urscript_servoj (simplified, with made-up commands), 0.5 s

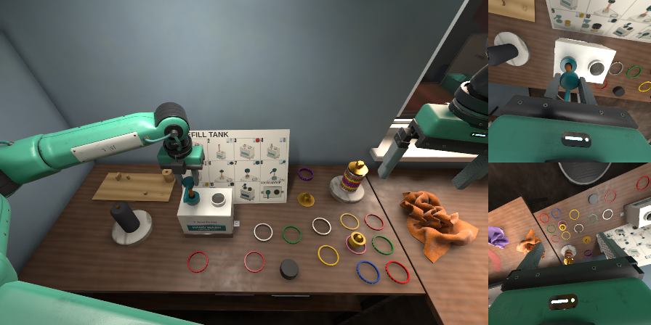R joints 106 57 -79 125 -69 104 -108, 430 -239 472, 0 0 -100, 1 100 0, 110. L joints 71 55 -74 117 -100 95 69, 509 254 257, 0 0 -100, 15 -99 0, 37. Torso joints 736. Base. Camera 135 15 749, 69 13 -71, 18 -98 0
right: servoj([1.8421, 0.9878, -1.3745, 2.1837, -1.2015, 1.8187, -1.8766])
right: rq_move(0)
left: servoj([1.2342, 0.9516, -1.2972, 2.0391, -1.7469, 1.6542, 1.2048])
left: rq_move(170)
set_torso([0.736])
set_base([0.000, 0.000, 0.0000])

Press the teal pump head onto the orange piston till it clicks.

left: servoj([1.2013, 0.9575, -1.3120, 2.0275, -1.7813, 1.6209, 1.1884])
left: rq_move(184)
set_base([0.000, 0.000, -0.0002])
